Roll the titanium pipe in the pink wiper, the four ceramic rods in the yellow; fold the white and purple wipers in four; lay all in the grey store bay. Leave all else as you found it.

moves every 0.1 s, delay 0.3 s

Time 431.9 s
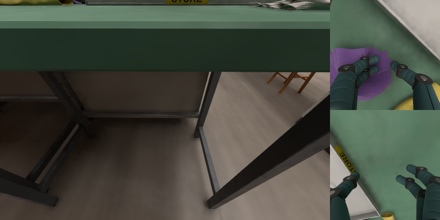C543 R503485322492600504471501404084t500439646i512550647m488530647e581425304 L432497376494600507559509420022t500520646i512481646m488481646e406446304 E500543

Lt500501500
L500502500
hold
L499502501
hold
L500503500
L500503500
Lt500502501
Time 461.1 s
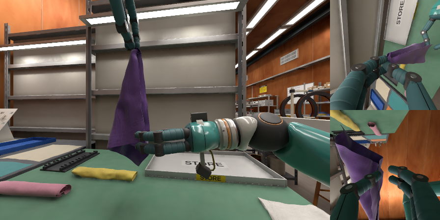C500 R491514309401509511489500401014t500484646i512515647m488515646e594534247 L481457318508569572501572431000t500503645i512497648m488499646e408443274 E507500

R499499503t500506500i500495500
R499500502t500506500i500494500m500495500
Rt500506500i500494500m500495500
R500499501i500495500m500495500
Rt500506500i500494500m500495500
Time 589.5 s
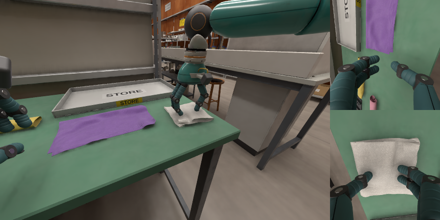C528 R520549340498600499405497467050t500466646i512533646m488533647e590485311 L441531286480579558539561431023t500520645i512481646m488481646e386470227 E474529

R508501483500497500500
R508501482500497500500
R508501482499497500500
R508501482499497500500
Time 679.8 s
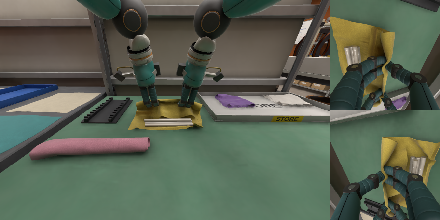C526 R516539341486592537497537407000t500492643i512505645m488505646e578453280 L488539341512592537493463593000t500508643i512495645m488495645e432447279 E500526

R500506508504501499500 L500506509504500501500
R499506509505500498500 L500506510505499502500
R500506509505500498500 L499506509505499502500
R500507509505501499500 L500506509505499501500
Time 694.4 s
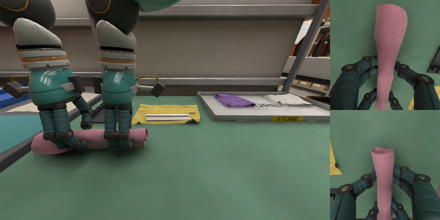C526 R477544299493600498507498400022t500478645i512518647m488518646e548458282 L452544298507600499493501600023t500523646i512484647m488482647e401439265 E500526

hold
R501494500501500500500 L501494500
R502488500 L502487500501500500500
R504482500502501500500 L504480502502501500500
R506480501503502500500 L507478503503502500500
R510480504504504500500 L512479507504503500500
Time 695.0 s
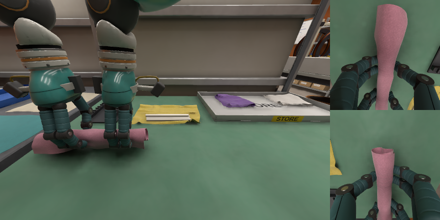C526 R477543299493600498507499400022t500478645i512518647m488518646e549457282 L452543298507600499493501600023t500523646i512484647m488482647e401439265 E500526

R513483505504505500500 L516483510505504500500
R516486508504504500500e513484497 L518487513505504500500
R517489510504504500500e514486497 L520489515504504500500
R518491511504504500500e514489497 L521491515504504500500
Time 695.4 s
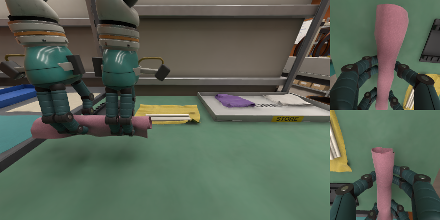C526 R481534301493600504502504400022t500478645i512518647m488517646e554449281 L456533300507600504497496600023t500523646i512484647m488482647e403434263 E500526

R518493512504504500500 L520493516504504499500
R518494513504505500500 L520495517505504499500
R517496513504506499500 L520497517505504499500
R517496514505506499500 L519497518505505499500
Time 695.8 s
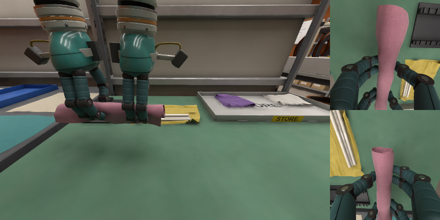C526 R488530305493599510497509400022t500478645i512518647m488517646e559445280 L463530306507599509502491600023t500523646i512485647m488482647e407433265 E500526

R517496515505505500500 L518497519505505499500e516500507
R517497516505505500500 L518497519505505499500
R516499515505505499500 L517498518505504499500
R512499512504505499500 L513499515504503500500
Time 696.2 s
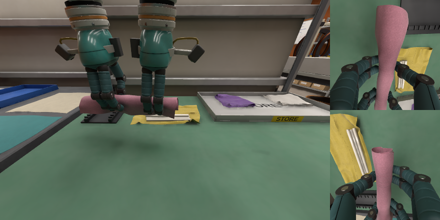C526 R496528310495598517489516402022t500478645i512518647m488517646e565442279 L471528314509598516509484598023t500523646i512485647m488482647e413434269 E500526

R508500509503503499500e501496498 L508500510503503500500
L504500505
hold
R500500500500501500500
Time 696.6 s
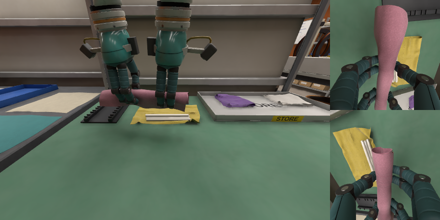C526 R503527317497597524482523404022t500478645i512518647m488517646e569441278 L478527322510597521515477596023t500523646i512485647m488482647e419434272 E500526

hold
hold
hold
hold
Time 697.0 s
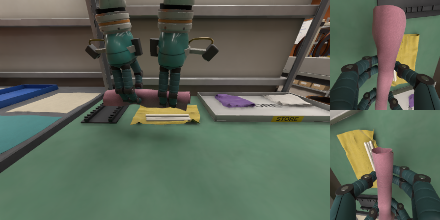C526 R504527318498597525480524405022t500478645i512518647m488518646e568440278 L479527323511597523517476596023t500523646i512484647m488482647e420435272 E500526

hold
hold
hold
B500497500
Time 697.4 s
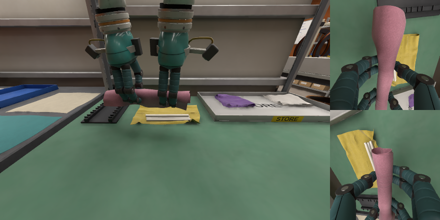C526 R504527318498597525480524405022t500478645i512517647m488518646e568440278 L479527323511597523517476596023t500523646i512484647m488482647e420435272 E500526

B500494500
B500490500
B500487500
B500484500
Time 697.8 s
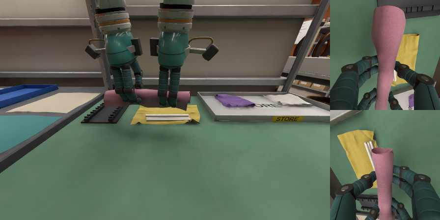C526 R504527318498597525480524405022t500478645i512518647m488518646e569440278 L479527323511597523517476596023t500523646i512484647m488482647e421435272 E500526

B500481500
B500478500
B501475501
B501473501
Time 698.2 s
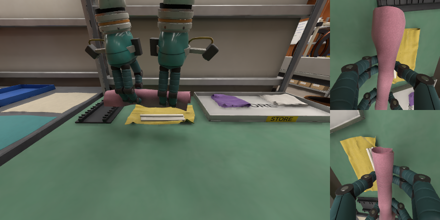C526 R504525321499597525479524405022t500478645i512518647m488518646e568439280 L479526326511597522518476595023t500523646i512484647m488482647e420434276 E500526

B500470500
B500468500
R501500499 B500467500
B500465500
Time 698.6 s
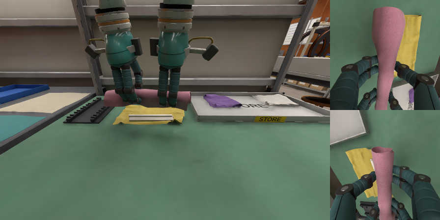C526 R508529327498597525480524405022t500478645i512518647m488518646e574442286 L483529332511597523517476596023t500523646i512484647m488482647e426437281 E500526

B501464500
B501463501
B500462501
B500461500
